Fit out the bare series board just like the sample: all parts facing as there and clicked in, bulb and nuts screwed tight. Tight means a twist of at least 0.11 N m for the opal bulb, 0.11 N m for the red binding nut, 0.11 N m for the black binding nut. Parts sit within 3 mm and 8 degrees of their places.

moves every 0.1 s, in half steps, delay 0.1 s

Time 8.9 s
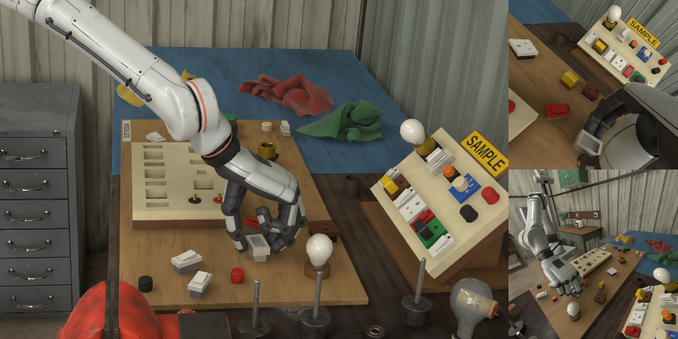C525 R514683568500600500596500530036t522538676i534596678m509594678r486557594l470555585e395579590

Rt500503500i500495500m500495500
Rt500503500i500495500m500495500
Rt500504500i500495500m500495500
Rt499499500i500495500m501500500
Rt500503499i500499499m500499499
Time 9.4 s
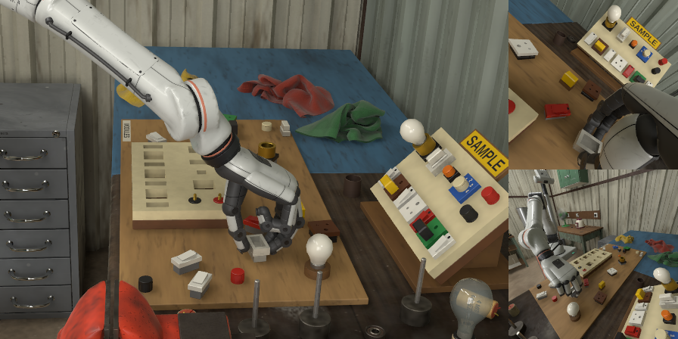C525 R514683568500600500596500530027t522540677i534589678m509588678r486557594l470555585e395579590

Rt501511498i499497499m500495498r500501497l500501497
Rt502518495i499494498m499492497r500500496l501500496
Rt501518495i499492498m500491497r500500496l501501496
R498496502t501518495i499490497m500490496r500500496l501501496
Rr500500496l501501496
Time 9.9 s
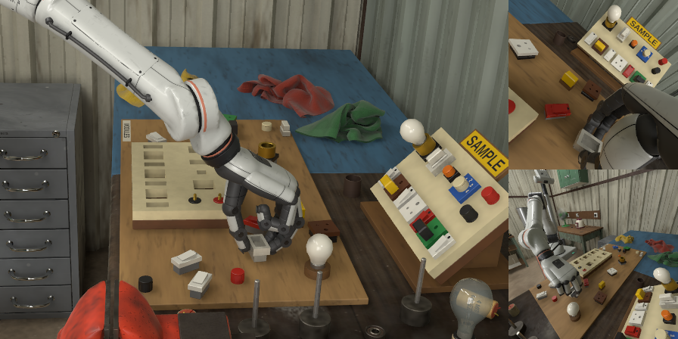C525 R514683568500600500596500530025t522542676i534589678m509588678r486557589l470556580e395579590

R498494502r500501496l500501497
R498492500r500501496l500501497
R496480504500504500500
R494466510500512500500r499501496l500501497
R488456524500524500500
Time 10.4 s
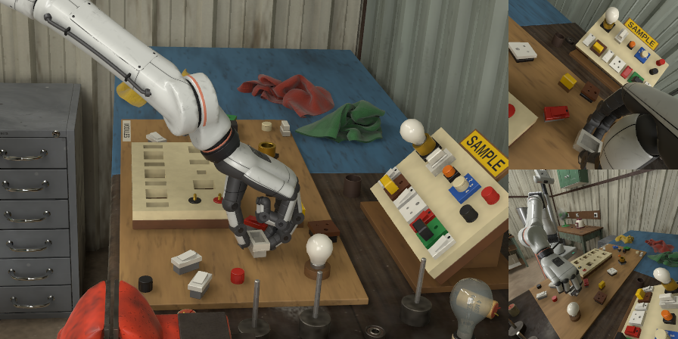C525 R513680569500600500596500527025t522542676i534588678m510588678r486558584l470558575e394578590

R482454540500532500500
R478458550500536500500r500502498l500501498
R478466552498536500500
R478474552498534502500
R478480550498530502500
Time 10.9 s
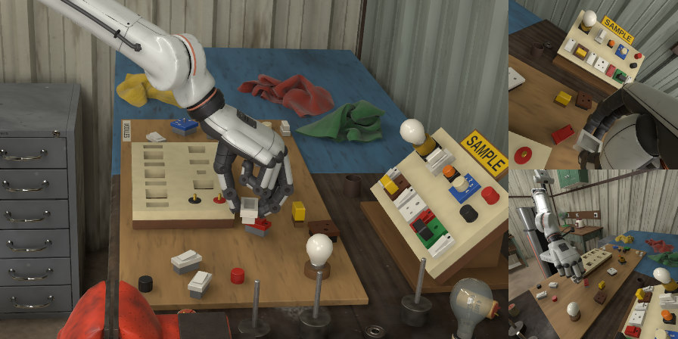C525 R509670580500600501600500496025t522542676i534588678m510588678r486560580l469559572e382571599

R478484550498530502500
R476484550500530500500
R476486554500532500500
R476490556500534502500
R474492564498538504500
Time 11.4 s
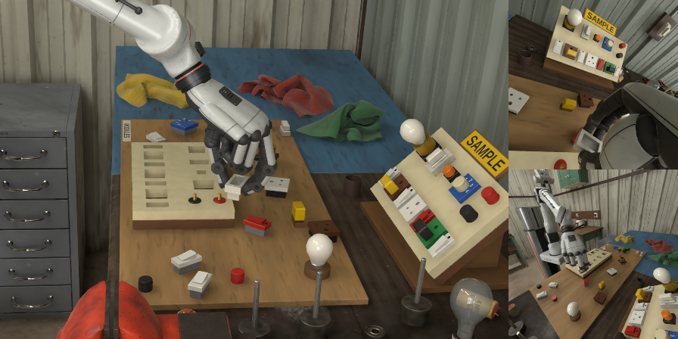C525 R503666594501600501594500466025t522542676i534588678m510588678r486560580l469559572e372568605

R470494574498544502500
R468494584500550502500
R464496590500556502500
R460500598498560502500
R458504604498562504500
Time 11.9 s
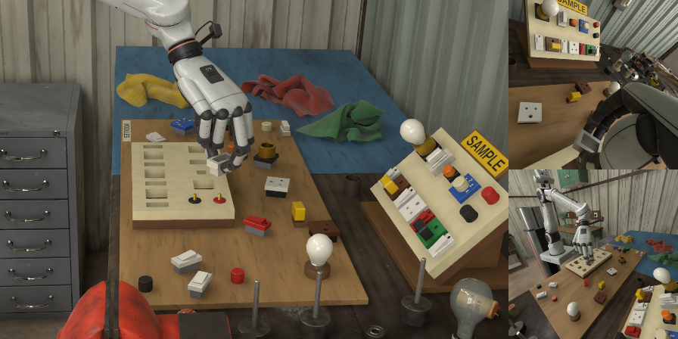C525 R494665616502600501568499427025t522542676i534588678m510588678r486560580l469559572e371568611

R458512602500560506500
R462518592502556506500
R466524576502548504500
R474526556502536504500
R482524536502524506500t502518495r499501499
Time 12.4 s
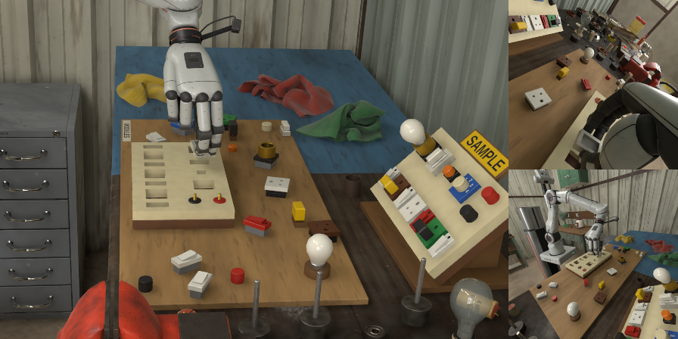C525 R484669641502600499523499403025t522542676i534588678m510588678r486560580l469559572e383573623

R490514516502512506500
hold
hold
hold
hold
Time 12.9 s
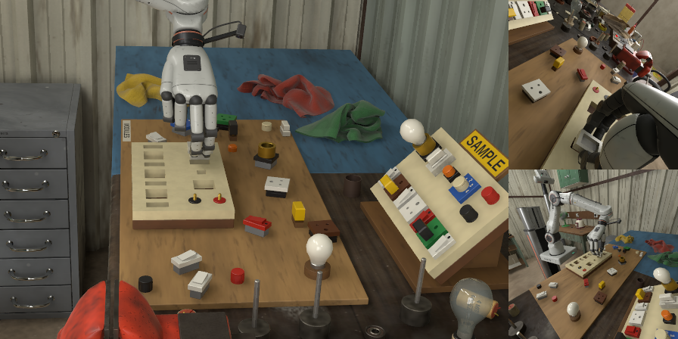C525 R483671644500600500515500401025t522542676i534588678m510588678r485561579l469559572e387576627

hold
hold
R500500498
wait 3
R496500496498502500500
R496504496496502500500
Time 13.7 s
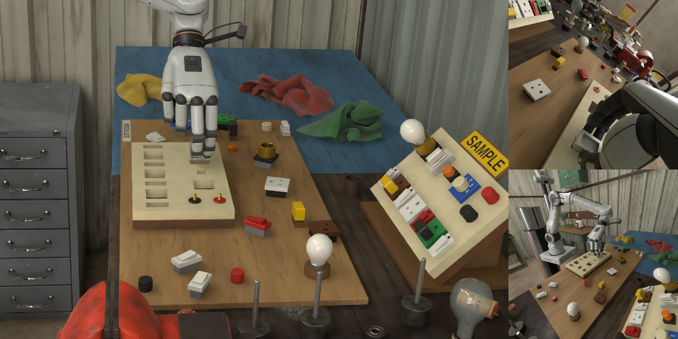C525 R483671644500600500515500401025t522542676i534588678m510588678r485561579l469559572e388576627

R498506496496502502500
R500506496
R500506498
R498508498
R498510498
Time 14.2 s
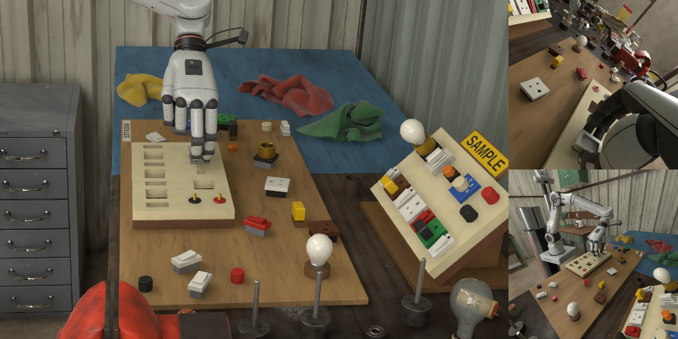C525 R483673643499600498514498401024t522542676i534588678m510588678r485561579l469559572e389577628

R498512498
hold
hold
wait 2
R498500498t502514497i498493498m499493498
Rt501505499i499498499m500498499
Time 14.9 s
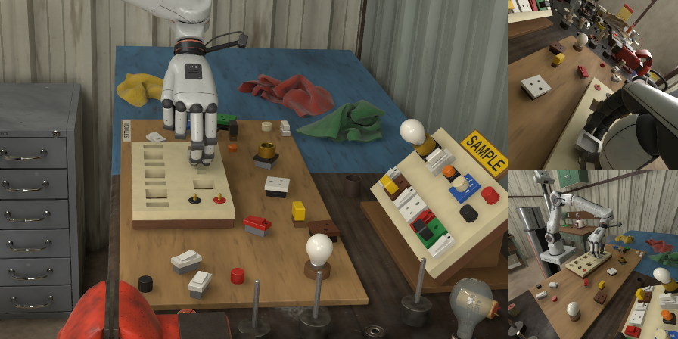C525 R483675643499600498514498401024t522542676i534588678m510588678r485561579l469559572e390577628

Rt500499500i500501500m500501500
Rt500499500
Rt500499500i500502500m500502500
Rt500498500i500502500m500502500
Rt500494500i500507500m500507500r500499502l500499502
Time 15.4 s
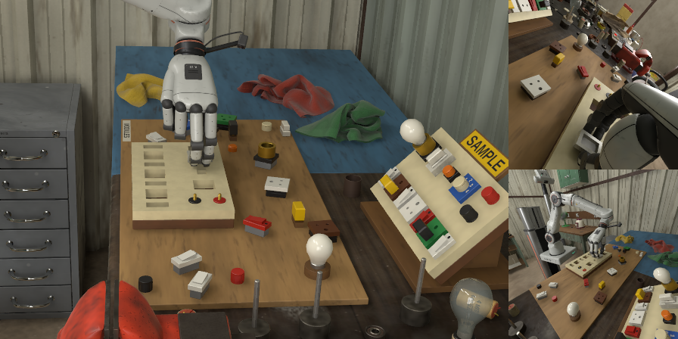C525 R483676643499600498514498401028t522540676i534590678m510590678r485561579l469559572e390577628

Rt499491500i500508500m500508500
Rt499491500r500497509l501497507
Rt499493500i500503500m499503500r500498506l501498504
Rt500495500l501498507
Rr500500503l501499506
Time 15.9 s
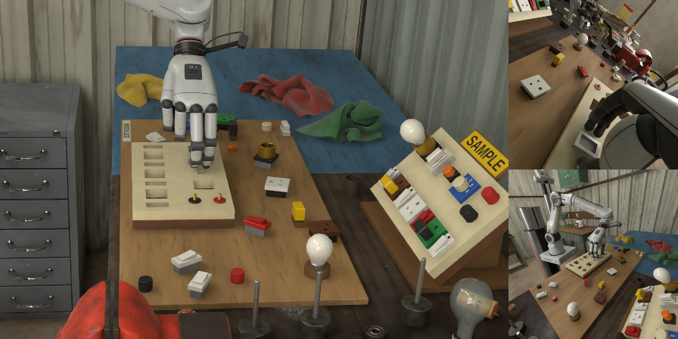C525 R483676643499600498514498401046t521531676i534598678m509599678r486558587l469556578e390577628

Rt500499500l501499506
Rr500500503l501500503
R498496500t500501501r500500503
R500488500t500502501r500500503
R500480498500500498500t500503500r500500503
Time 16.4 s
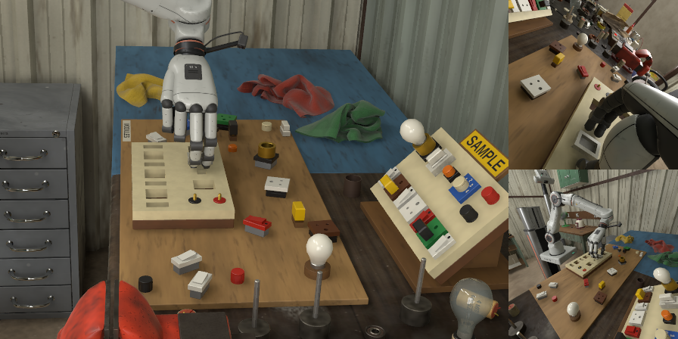C525 R483675643499600498514498401049t521529676i534599678m509599678r486558591l470555584e390577628

R500476500504500498500t500504500
R500476502506500498500
R500484500
hold
hold
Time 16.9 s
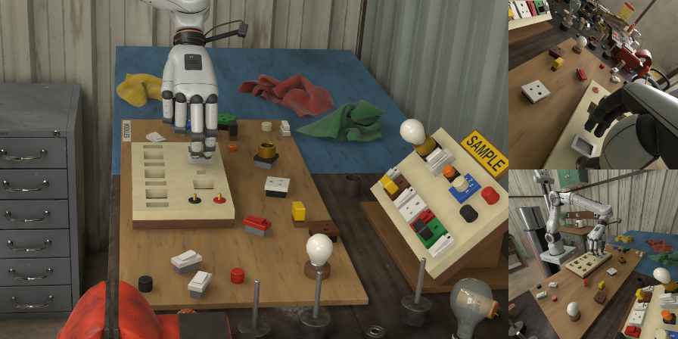C525 R483670644500600500514500401044t521533677i534599678m509599678r486557594l470555585e388576627

R500500500t500503500i500498500m500497500
R500502500t500509500i500492500m500491500
Rt500513500i500489500m500488500
R498504498t500512500i500488500m500487500
R498506498t500511500i500488500m500489500
R498508498t500504500i500495500m500494500
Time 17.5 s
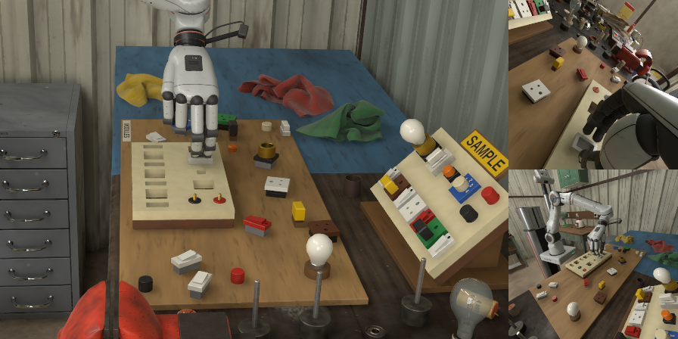C525 R483671644500600500514500401020t521546677i534588678m509587678r486557594l470555585e388576627

R498506500t500505500i500495500m500496500
R498510500t500502499i499499499m500499499
R496514500t500505498i499497499m500497499r500500497l500500498
R496516500t500501500i500498500m500499500r500499500l501500500
Rt500501500i500499500m500501501r500500501
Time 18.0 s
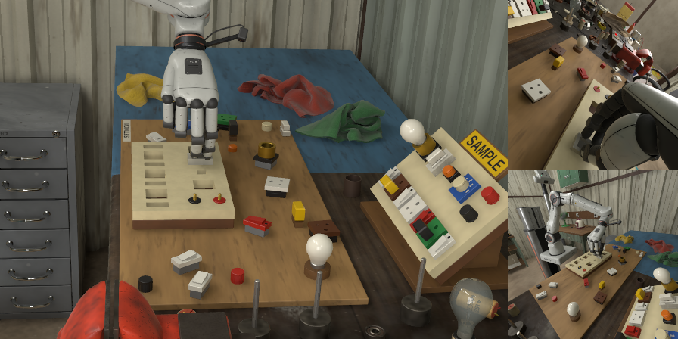C525 R483673643500600500514500401006t522553676i534581678m509580677r486557593l470556584e388576627

Rt500508498i499497499m500498500r500500499l501500499
Rt501515495i499494497m500496498r500500496l501500496
Rm500495498r500500496
R496508502m500497499r500500497
R500490502t500504497i499500499m500506501r500501500
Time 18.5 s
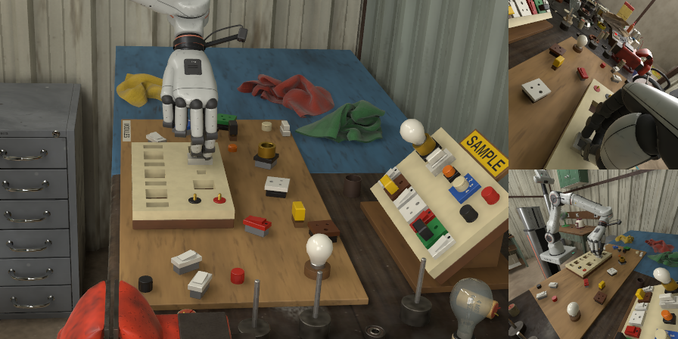C525 R483673644501600500514500401003t522554676i534582678m509575675r486557590l470555581e388576627

R506468506502496502500t500487500i500512500m500519503r500500503l500500502
R524452516502492500500t499473502i501513500m500523503
R540452526502488500500i500519501m500521502r500500503l500500503
R556468538500486500500r500500502l500500502
R568478546500486500500t500495500m500505500l500500502
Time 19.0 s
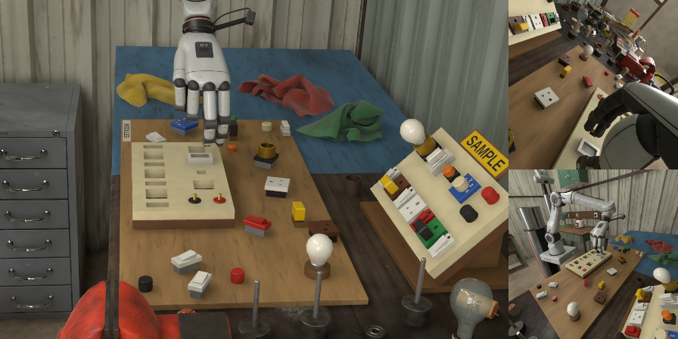C525 R490664649500600500520500402048t521532677i534600678m509602678r486557593l470555583e390577629

R572486550500484500500i500502500
R574488550502484498500
R572494548502486498500
R568500544502486496500
R558506536502488496500
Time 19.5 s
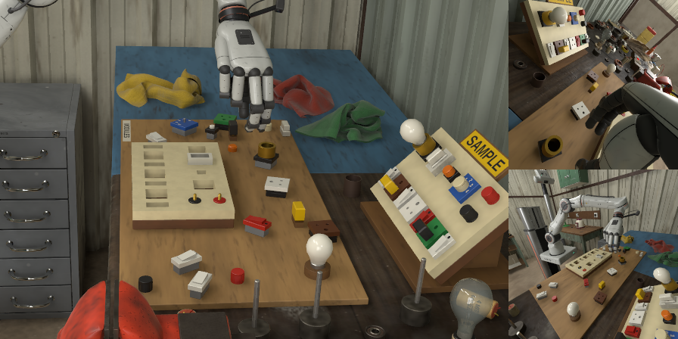C525 R509661662499600500533500406054t521529677i534604678m509604678r486557594l470555585e404590638

R544508526502490498500
R524506514
hold
hold
hold
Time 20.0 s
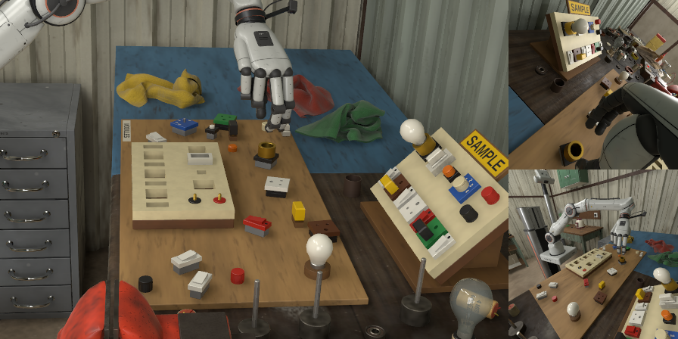C525 R517663667499600500538500408054t521529677i534604678m509604678r486557594l470555585e412599643

R502526496
R502554496500502498500
R502560496
R500548498
R498538498
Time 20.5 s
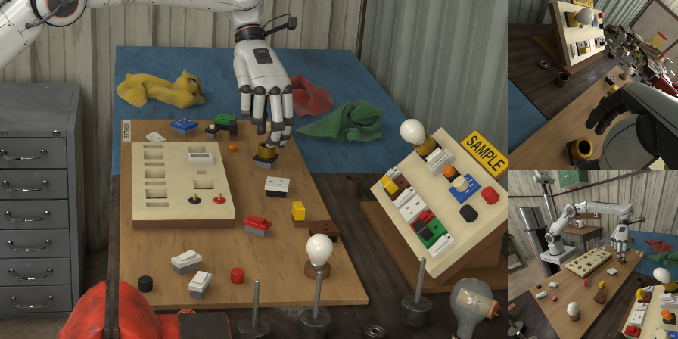C525 R518673667500600500538500407054t521529677i534604678m509604678r486557594l470555585e412599643

R498532498
R498518498
hold
hold
hold
R498496498t500504500i500497500m500497500
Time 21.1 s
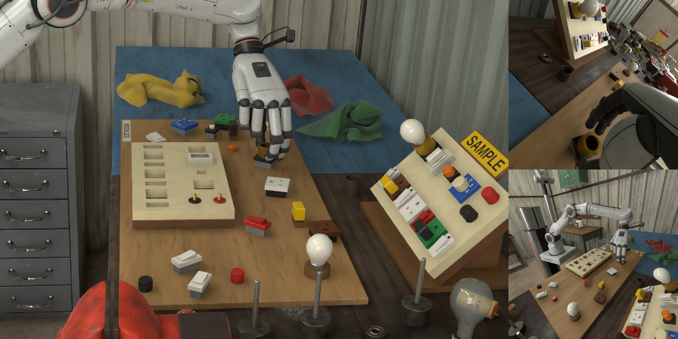C525 R518679667500600500538500407054t521529677i534604678m509604678r486557594l470555585e413600643

Rt500507500i500494500m500494500
hold
R500498498t500506500i500494500m500494500
Rt500505500i500494500m500494500
Rt500505500i500494500m500494500
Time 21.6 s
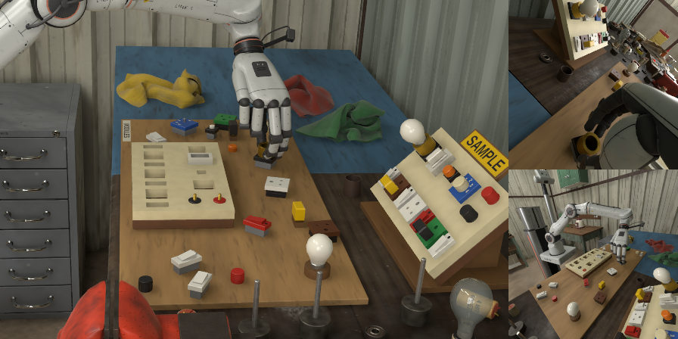C525 R518679666500600500538500407038t521537677i534596678m509596678r486557594l470555585e412600643

Rt500505500i500494500m500494500
R498498500t500501500i500494500m500494500
R498494500t500502499i500499499m500498499
R496488500t501511497i499496499m500496498r500501498l500500498
R490472496500492500500t502521494i499494497m500493496r500500496l501500496
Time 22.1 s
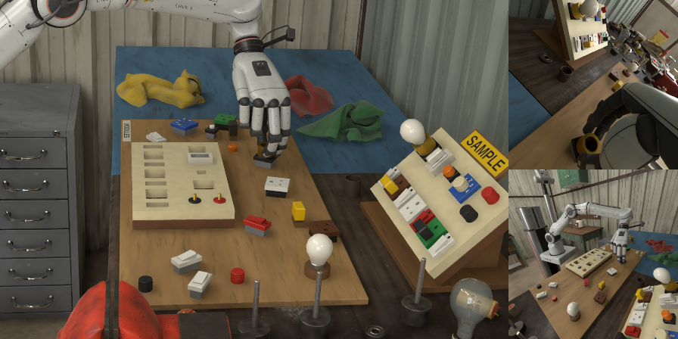C525 R518678667500600500538500407031t521538677i534590678m509591678r486557594l470555585e412600643

R480458494500484500500t502525493i498490497m500490496r500500496l501501496
R462454492502480500500t502523494i498489497m499489496r500500496l501501496
R446460492502476500500r500500496l501501496
R438468488500474500500r500500496
R432474486500474500500r499501496l500501497
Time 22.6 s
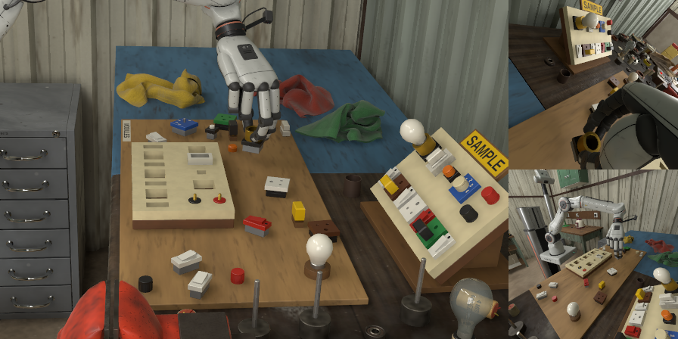C525 R508669665500600501553501415028t522542676i534591678m508591678r486557587l470557578e402587637

R428480486500474500500r499501496l500501497
R426484484500474500500
R424492484500472502500t501521494r500501497l500501497
R424498484500472502500
R438504486500478500500
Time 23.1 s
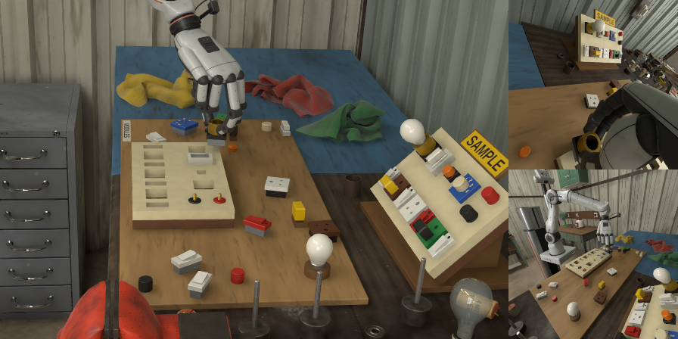C525 R489665661500600501574500432028t521542676i533591678m508591678r486558581l469558574e380572625

R456508490500484500500r499502499l500501499
R478506494500492502500
hold
Rr500502499
hold
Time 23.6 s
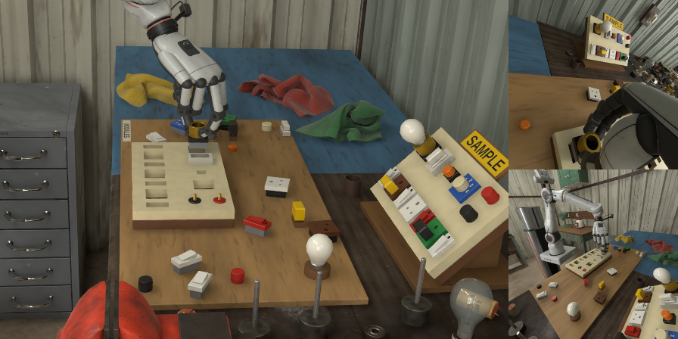C525 R481667660500600501580500440028t521542676i533591678m508591678r485560580l469559572e370569619

hold
R498502500498500500500
R498506502498498498500
R500508502498498498500
R500508500498500498500
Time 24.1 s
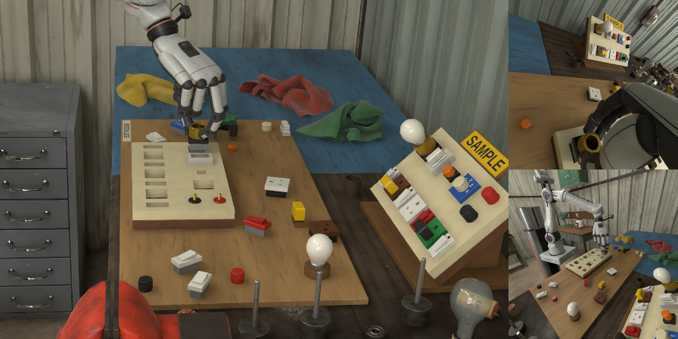C525 R481668660501600500581499441028t521542676i533591678m508591678r486561579l469559572e371569620

R500506500
R498506498
R498506498
R500508500
R500506500
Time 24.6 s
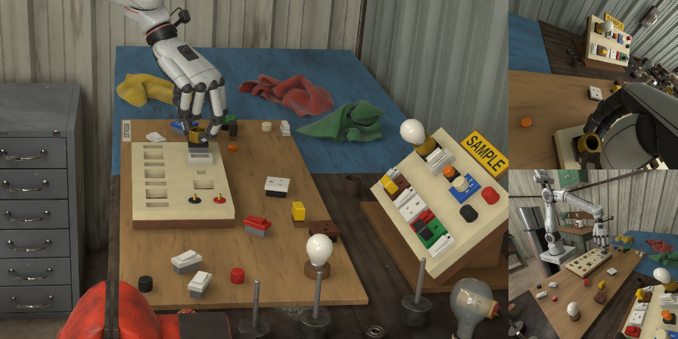C525 R481670660501600499581498441028t521542676i533591678m508591678r486561579l469559572e372569620

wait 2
R500498498
hold
R500500498500506500500
R500504498500514500500
R500508498500520500500
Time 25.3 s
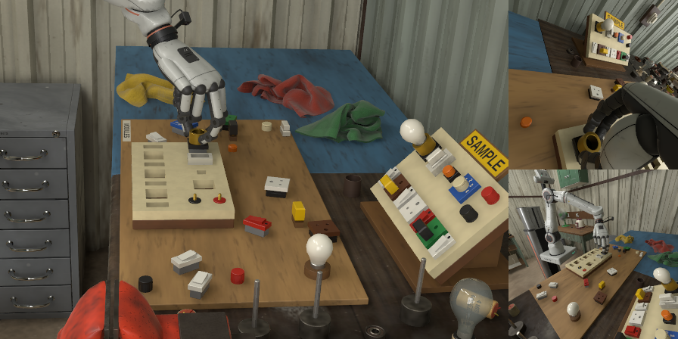C525 R481671660501600499579498439028t521542676i533590678m508591678r486561579l469559572e372569621

R498510498500522500500
R498510500500518500500
R498512498500510500500
R498514498
R498514498t507521494m500487495
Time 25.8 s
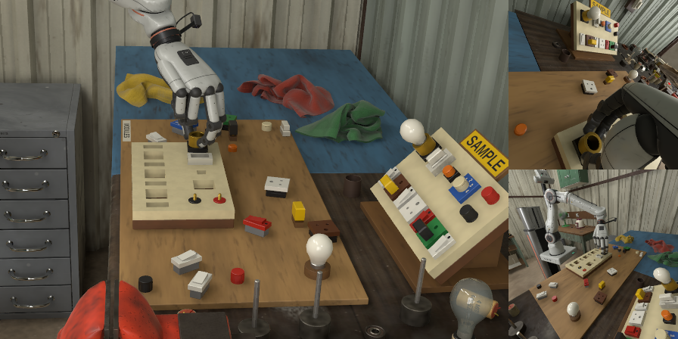C525 R481673660502600499569498428027t517542676i534590678m508592678r486561579l469559572e376571624

R498514498
Rt508521494
R498512498
Rt509522494
hold
R498510498t505511498i499495499m500494498
R498504498t499500500i500499500m500499500
R498502500t500499500i500501500m500501500
Rt500499500i500502500m500501500
